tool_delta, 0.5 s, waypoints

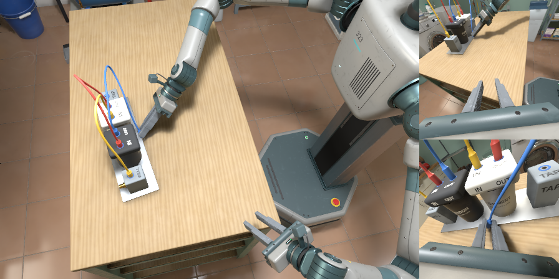R -208 951 546, -58 63 -52, -26 46 85, 15. L 162 887 216, -48 65 60, 78 0 62, 34. Base. Camera 1802, 3 88 48, 100 -4 0

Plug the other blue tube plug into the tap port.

R516492423493505492486 L500500501500500500500 B500500500
